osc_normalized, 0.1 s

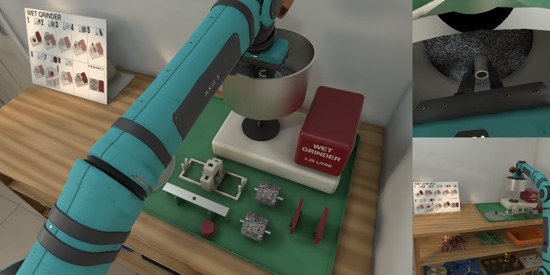R 856 135 249, 32 5 -95, -16 99 0, 25. Base. Camera 383 -163 667, 44 50 -75, 67 -74 -10

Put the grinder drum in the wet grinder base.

[0.001, 0.000, -0.032, 0.000, 0.000, 0.000, 1.00, 0.000, 0.000, 0.000]
